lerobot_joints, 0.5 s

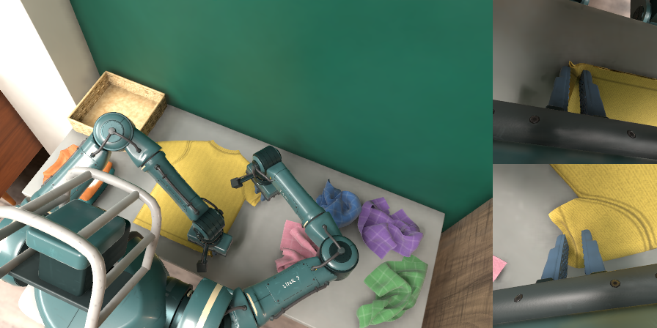R joints 89 43 -93 99 -91 87 -91, 473 -188 795, 0 -1 -100, 54 84 -1, 19. L joints 111 -13 -107 104 107 -65 109, 256 -123 794, 0 0 -100, 1 100 0, 14. Torso joints 249. Base. Camera -36 -297 1911, 46 15 -88, 39 -92 5
{"right_j1.pos": 89.4, "right_j2.pos": 42.8, "right_j3.pos": -93.1, "right_j4.pos": 99.1, "right_j5.pos": -91.3, "right_j6.pos": 87.0, "right_j7.pos": -90.8, "right_grip.pos": 17, "left_j1.pos": 111.2, "left_j2.pos": -13.1, "left_j3.pos": -107.4, "left_j4.pos": 103.6, "left_j5.pos": 106.6, "left_j6.pos": -64.7, "left_j7.pos": 109.4, "left_grip.pos": 13, "t1.pos": 249.2, "forward.pos": 0.0, "left.pos": 0.0, "turn_left.pos": 0.0}

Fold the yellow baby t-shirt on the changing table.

{"right_j1.pos": 89.1, "right_j2.pos": 41.5, "right_j3.pos": -93.1, "right_j4.pos": 97.7, "right_j5.pos": -91.2, "right_j6.pos": 87.0, "right_j7.pos": -90.9, "right_grip.pos": 6, "left_j1.pos": 111.2, "left_j2.pos": -12.3, "left_j3.pos": -107.8, "left_j4.pos": 104.8, "left_j5.pos": 106.1, "left_j6.pos": -64.3, "left_j7.pos": 109.7, "left_grip.pos": 5, "t1.pos": 248.9, "forward.pos": -0.3, "left.pos": 0.0, "turn_left.pos": 0.0}
